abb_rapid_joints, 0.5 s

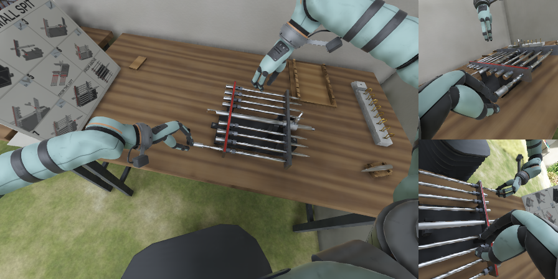R joints 76 78 -52 95 148 -102 -39, 504 -290 169, 12 -17 -98, -24 95 -19, 16, tips 12 25 105, 17 53 105, 4 54 106. L joints 62 49 -61 120 70 -40 55, 411 -42 74, -24 -52 -82, -68 69 -24, 3, tips 13 -32 105, 18 -47 105, 3 -47 105. Torso joints 184. Base. Camera 172 -21 487, 50 -17 -85, -25 -97 5
T_ROB_R: MoveAbsJ [76.1,78.4,-51.5,94.6,148.4,-102.4,-39.3], vmax, fine, tool0;
T_ROB_R: g_MoveTo 15.9;
T_ROB_R: Set_thumb [12.2,25.0,104.5];
T_ROB_R: Set_index [17.4,53.4,105.5];
T_ROB_R: Set_middle [3.7,53.5,105.7];
T_ROB_L: MoveAbsJ [62.3,48.7,-61.4,120.3,70.3,-39.8,55.1], vmax, fine, tool0;
T_ROB_L: g_MoveTo 3.0;
T_ROB_L: Set_thumb [12.8,-31.7,104.7];
T_ROB_L: Set_index [17.8,-47.0,105.5];
T_ROB_L: Set_middle [3.4,-47.5,105.1];
Set_torso [184.4];
Set_base [0.0,0.0,0.0];

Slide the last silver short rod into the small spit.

T_ROB_R: Set_thumb [12.2,24.4,104.5];
T_ROB_R: Set_index [17.3,53.3,105.5];
T_ROB_R: Set_middle [3.7,53.6,105.7];
T_ROB_L: MoveAbsJ [62.1,47.4,-61.3,120.4,68.7,-40.9,56.9], vmax, fine, tool0;
T_ROB_L: g_MoveTo 3.2;
T_ROB_L: Set_thumb [13.6,-31.7,104.6];
T_ROB_L: Set_index [18.0,-47.0,105.3];
T_ROB_L: Set_middle [3.3,-46.8,105.5];
Set_base [-0.1,0.0,0.0];
